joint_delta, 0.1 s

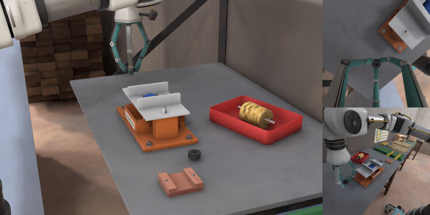R joints 107 -10 -91 93 99 -87 -97, 450 266 892, 0 0 -100, -94 -34 0, 22, tips 0 -16 198, 14 8 199, -17 10 199. Torso joints 251. Camera 270 -1012 1297, 19 90 -38, 98 -21 -2

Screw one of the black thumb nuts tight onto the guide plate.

R509553537549514466279485t500514495i480489492m520488492
